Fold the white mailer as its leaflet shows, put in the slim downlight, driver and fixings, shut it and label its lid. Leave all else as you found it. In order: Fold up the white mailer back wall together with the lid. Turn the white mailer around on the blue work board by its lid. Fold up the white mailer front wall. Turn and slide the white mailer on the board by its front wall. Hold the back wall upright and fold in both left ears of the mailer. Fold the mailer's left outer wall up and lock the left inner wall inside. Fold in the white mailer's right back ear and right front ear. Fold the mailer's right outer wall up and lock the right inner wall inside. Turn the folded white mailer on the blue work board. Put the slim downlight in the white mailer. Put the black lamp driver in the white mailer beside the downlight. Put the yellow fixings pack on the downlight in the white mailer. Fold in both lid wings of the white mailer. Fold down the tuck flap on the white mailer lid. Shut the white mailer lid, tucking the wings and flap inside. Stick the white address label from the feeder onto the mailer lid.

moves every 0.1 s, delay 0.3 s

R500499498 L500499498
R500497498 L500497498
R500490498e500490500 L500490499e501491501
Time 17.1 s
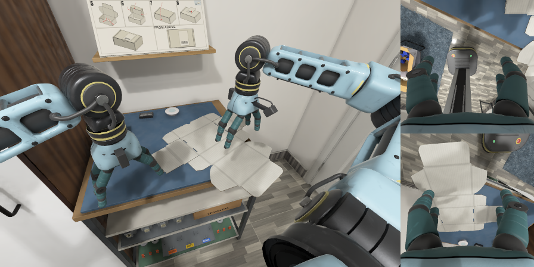C540 R526583350500600500421500439112t519434631i519566631m481566631r481434631e591540312 L457585309500600500579500561112t519566631i519434631m481434631r481566631e409542250 E463539

R500484499e500484500 L500484499e501484501
R500481499e500481501 L500481498e500481501
R500487498e500486501 L500487498e501487500
hold
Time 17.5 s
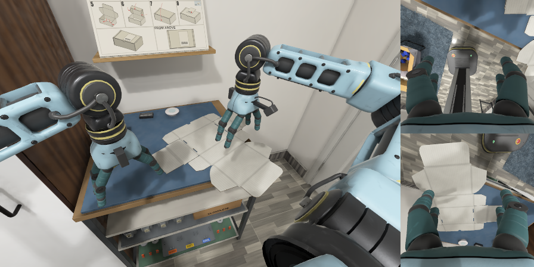C540 R526582350500600500421500439112t519434631i519566631m481566631r481434631e591541312 L457584309500600499579500561112t519566631i519434631m481434631r481566631e409542250 E463539

hold
hold
hold
hold
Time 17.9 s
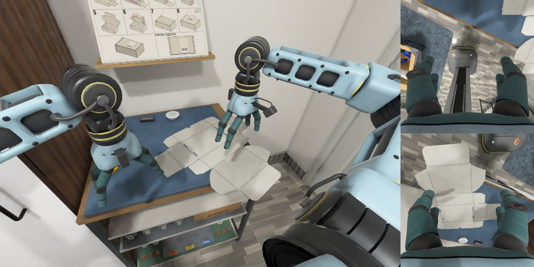C540 R526583350500600500421500439112t519434631i519566631m481566631r481434631e591541312 L457585309500600500579500561112t519566631i519434631m481434631r481566631e409542250 E463539

B499498501
B496493504
B492485509
B489477513
B485469517
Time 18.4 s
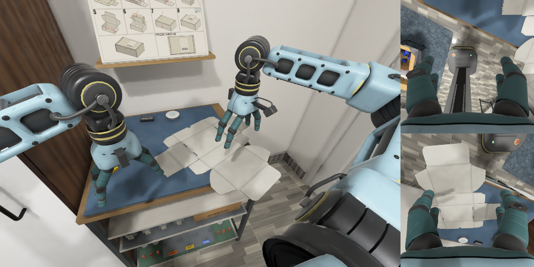C540 R527583350500600500421500439112t519434631i519566631m481566631r481434631e592540312 L457585309500600500579500561112t519566631i519434631m481434631r481566631e409541250 E463539

B482462520
B479456524
B477451527
B474447530
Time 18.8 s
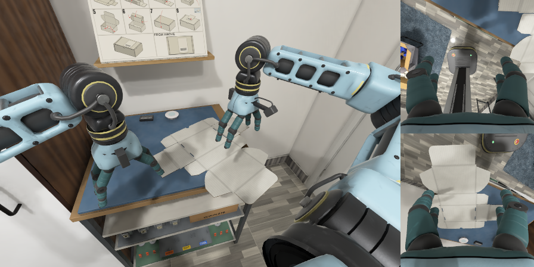C540 R527583350500600500421500439112t519434631i519566631m481566631r481434631e591541311 L457585309500600500579500561112t519566631i519434631m481434631r481566631e408541251 E463539

B472443532
B471440533
B471437534
B471436535
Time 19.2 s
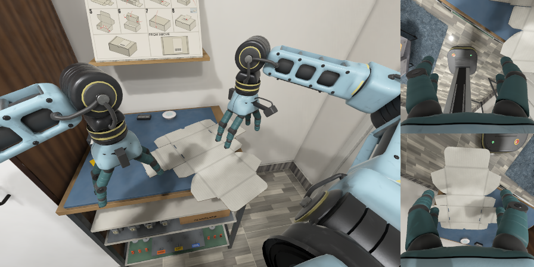C540 R527583350500600500421500439112t519434631i519566631m481566631r481434631e590541310 L457585309500600499579500561112t519566631i519434631m481434631r481566631e407541251 E463539

B470436535
B470438535
B471440534
B473443532
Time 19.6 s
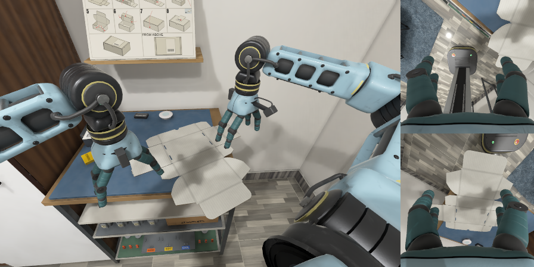C540 R526583350500600500421500439112t519434631i519566631m481566631r481434631e589540310 L457585309500600499579500561112t519566631i519434631m481434631r481566631e406541251 E463539

B475446529
B477451527
B479456524
B482463521
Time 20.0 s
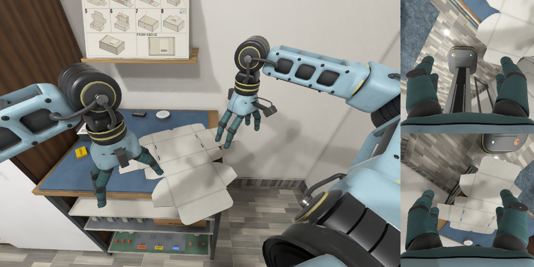C540 R526583350500600500421500439112t519434631i519566631m481566631r481434631e589540311 L457585309500600500579500561112t519566631i519434631m481434631r481566631e406542251 E463539

B485470517
B488477513
B492484509
B496492505
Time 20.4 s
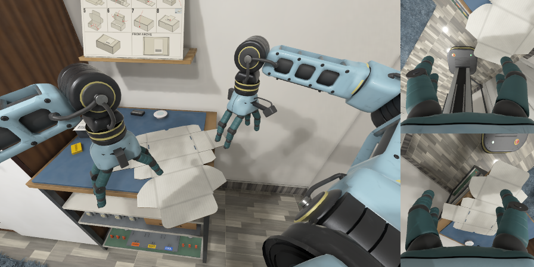C540 R526583350500600500421500439112t519434631i519566631m481566631r481434631e589540311 L456585309500600499579501561112t519566631i519434631m481434631r481566631e406542250 E463539

R499499499
hold
hold
hold
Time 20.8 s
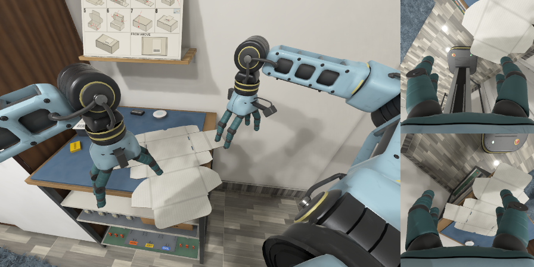C540 R526583350500600500421500439112t519434631i519566631m481566631r481434631e590540312 L456585309500600499579500561112t519566631i519434631m481434631r481566631e408542250 E463539

hold
hold
hold
hold
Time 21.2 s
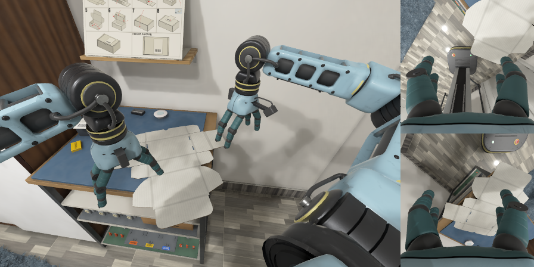C540 R526583350500600500421500439112t519434631i519566631m481566631r481434631e591540312 L457585309500600499579500561112t519566631i519434631m481434631r481566631e409541250 E463539

hold
L503500498500500498500
L511502498500500493500
L521505497500499486500e496507499
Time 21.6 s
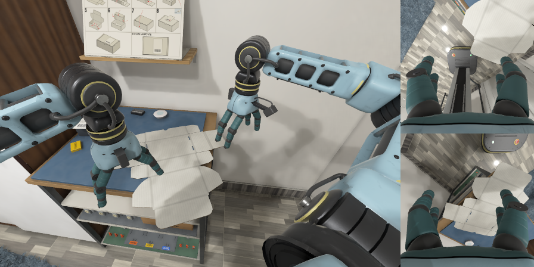C540 R526583350500600500421500439112t519434631i519566631m481566631r481434631e591540312 L457585309500600499579500561112t519566631i519434631m481434631r481566631e409541250 E463539

L533506495500498478500e493512498
L544503494499496469500e490515496
L554497493498493461500e487523495
L560487493496490453500e485527493
